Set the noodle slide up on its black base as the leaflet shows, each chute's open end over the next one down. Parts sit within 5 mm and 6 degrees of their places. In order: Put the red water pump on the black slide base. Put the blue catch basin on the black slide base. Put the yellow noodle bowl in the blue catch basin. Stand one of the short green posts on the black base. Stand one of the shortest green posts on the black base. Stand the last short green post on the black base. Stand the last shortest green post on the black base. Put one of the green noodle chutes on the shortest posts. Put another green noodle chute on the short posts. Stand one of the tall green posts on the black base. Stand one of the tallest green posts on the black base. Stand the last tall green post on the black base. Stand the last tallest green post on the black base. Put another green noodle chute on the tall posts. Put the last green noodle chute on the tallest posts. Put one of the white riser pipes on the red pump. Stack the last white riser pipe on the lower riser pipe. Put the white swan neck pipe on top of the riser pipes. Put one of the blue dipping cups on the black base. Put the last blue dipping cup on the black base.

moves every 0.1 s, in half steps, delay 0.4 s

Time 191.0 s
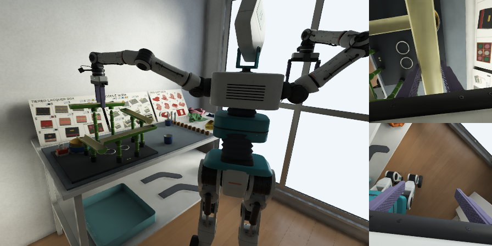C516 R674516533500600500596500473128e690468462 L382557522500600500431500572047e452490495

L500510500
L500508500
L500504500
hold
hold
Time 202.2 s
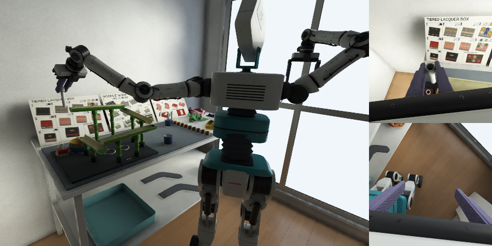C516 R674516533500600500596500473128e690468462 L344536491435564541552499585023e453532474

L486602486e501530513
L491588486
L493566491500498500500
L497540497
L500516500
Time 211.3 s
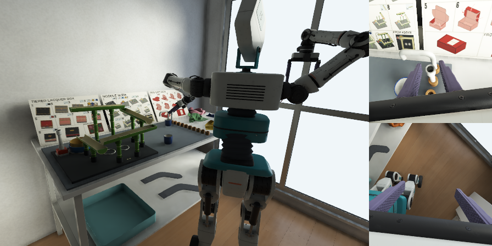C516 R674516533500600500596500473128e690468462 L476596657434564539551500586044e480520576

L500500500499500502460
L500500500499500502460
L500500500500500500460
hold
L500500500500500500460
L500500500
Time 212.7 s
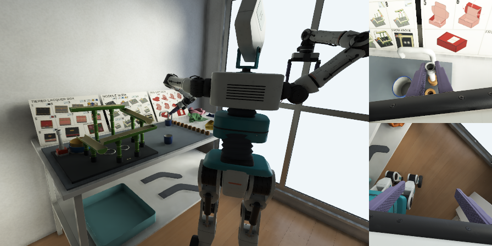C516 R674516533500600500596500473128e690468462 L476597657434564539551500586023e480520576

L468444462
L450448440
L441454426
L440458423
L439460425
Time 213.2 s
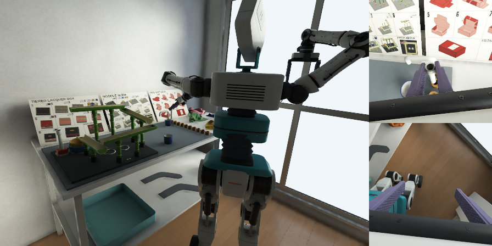C516 R674516533500600500596500473128e690468462 L474583654434564540551500586023e472515570

L437462424
L438462422
L438462422
L439460425
L439460425e479554410
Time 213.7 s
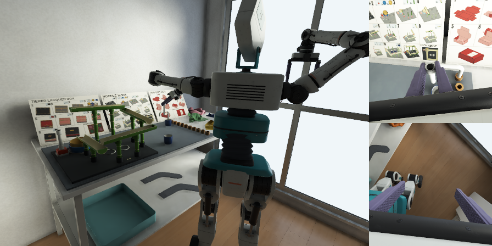C516 R674516533500600500596500473128e690468462 L459572635434564540552499586023e456517552

L440462423e488558414
L439462425e497556419
L439462425e502546422
L438462422e504522418
L438462422e505496416
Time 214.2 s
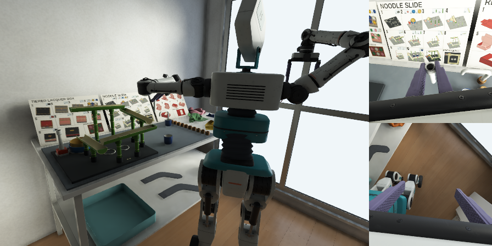C516 R674517533500600500596500473128e690469462 L440560612435564540552499586023e444533520

L439460425e509500422
L439460425500500500500e515512433
L439462425e518518443
L439462425e518520447
L440460423e518518460
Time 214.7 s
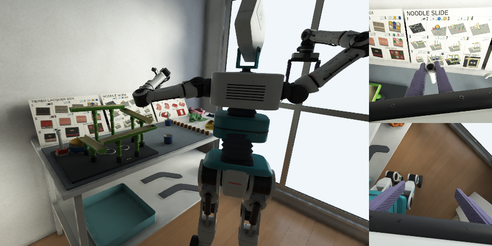C516 R674517533500600500596500473128e690468462 L425550592434564539551500586023e445538502

L440460423
L437462424
L438466422e513504473
L438470422e512504475
L436476422e510510485
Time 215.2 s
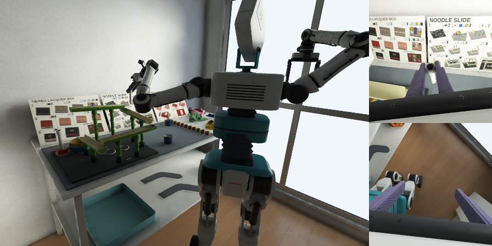C516 R674516533500600500596500473128e690468462 L406538569435564540552499586023e451543484

L435484419e509510488
L436490417e511506483
L436492417e511498478
L435492419e507492481
L435490419e504486484
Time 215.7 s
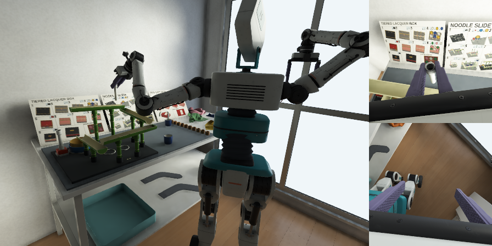C516 R674516533500600500596500473128e690468462 L388530547435565540552499586023e454545478

L435490419e496486500
L436490417e489484511
L435492419500498500500e490470505
L433492418e493458497
L433492418e494446493
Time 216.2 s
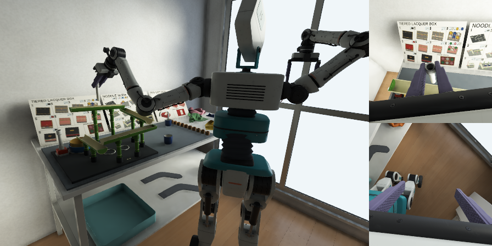C516 R674516533500600500596500473128e690468462 L370527524435564540552499586023e455542475

L437498420e494444498
L443518431
L453546443
L463572456
L471590465
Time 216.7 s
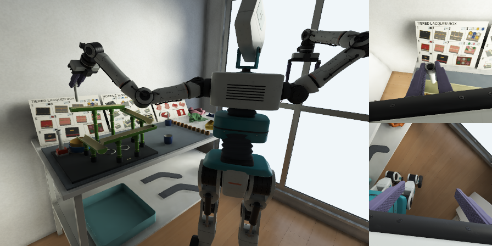C516 R674516533500600500596500473128e690468462 L352525501435565540552498586023e452529475

L475596471
L480592475
L487572484
L493550491
L499526497
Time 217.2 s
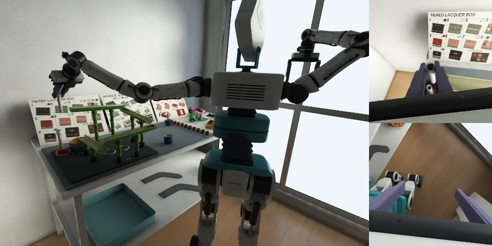C516 R674516533500600500596500473128e690468462 L341543488435564540551499586023e452531476

hold
L500500500
hold
hold
hold
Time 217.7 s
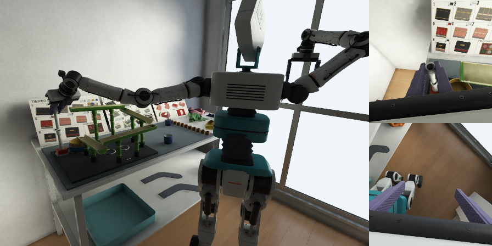C516 R673516533500600500596500473128e690468462 L338558484434564540551499586023e452535476

L501502503
L501506503
L500510500
L500512500
L500512500
L500512500
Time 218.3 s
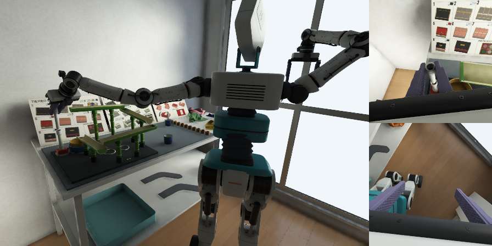C516 R674516533500600500596500473128e690468462 L338558485434564540551499586023e452536476

L500512500
L500510500
L500510500
L500510500
L500512500
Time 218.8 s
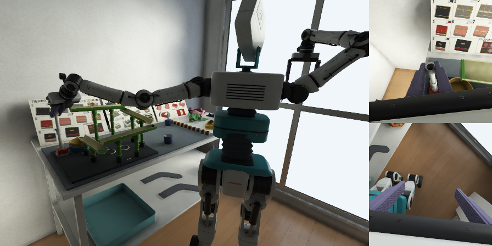C516 R674516533500600500596500473128e690468462 L338561485435564540551499586023e453538477

L500512500
L500510500
L500508500
hold
hold
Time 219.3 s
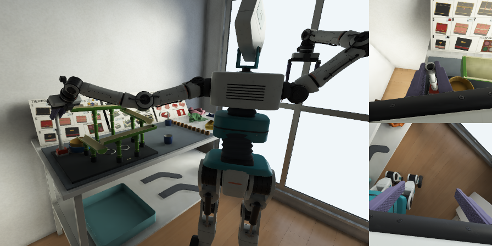C516 R674516533500600500596500473128e690468462 L338564485435564540551499586023e453539477

L501504498501500498515
hold
hold
L500504500500500500500
hold
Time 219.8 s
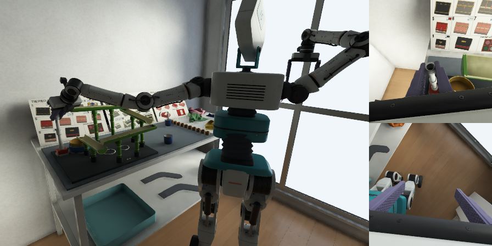C516 R674517533500600500596500473128e690468462 L338565485434564540551499586023e453540477

L500500500
hold
hold
L500476500e494490504
L499452502
L502442507500502500500
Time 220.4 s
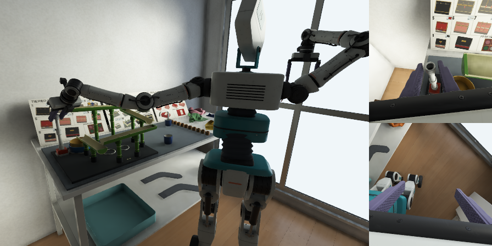C516 R674516533500600500596500473128e690468462 L338566485434564540551499586038e453540477

L502444516500504500500
L505454547500510500500
L509464581500516500500
L512480601502522501500
L516498607502524501500
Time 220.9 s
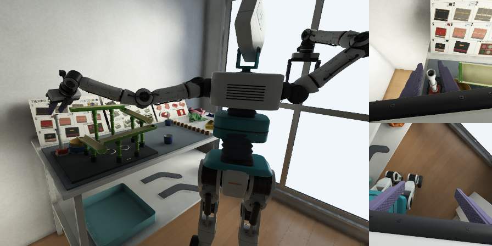C516 R674516533500600500596500473128e690468462 L339554486435564541552499585038e452534477

L520508609500524500500
L524512610500526500500e492524538
L528512610500526500500e492526542
L529514608502526501500e494522538
L532514605502526501500e494520538
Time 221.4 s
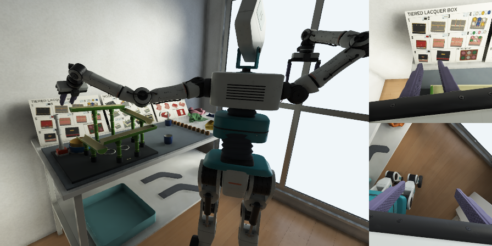C516 R674516533500600500596500473128e690468462 L342550510443564551566499575038e450535482

L535512604500526500500
L539514603500526500500
L543514605500528500500
L545514601500528500500
L548514598502526501500e496512537
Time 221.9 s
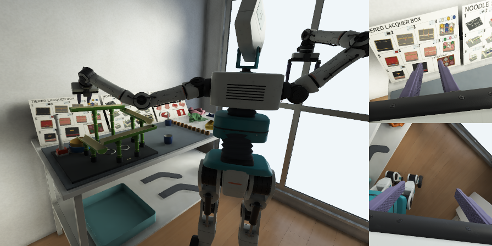C516 R674516533500600500596500473128e690468462 L351554543458564565584500554038e447543495

L553514596503526499500e500514539
L555514596501528498500e501506537
L558514593500528500500e498502532
L561514592500528500500e501502530
L564514589502528501500e499502530
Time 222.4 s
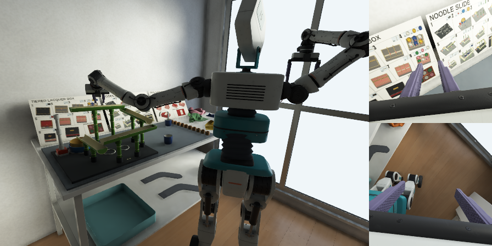C516 R674516533500600500596500473128e690468462 L364558571476563574595500531038e447546504

L567514586503526499500e499504530
L570514585501526498500e501500530
L571516581500528500500e501496530
L574514580502528501500e500490523
L577516577503526499500e497488518
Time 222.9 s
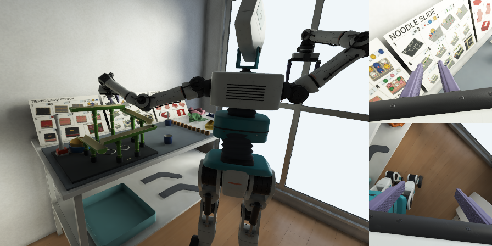C516 R674516533500600500596500473128e690468462 L380562595494563578600500508038e447547511

L579516573501526498500e497480520
L580518570500526500500e494474521
L583518569502526501500e493470523
L586518566503526499500e495470528
L587518564501526498500e498458533
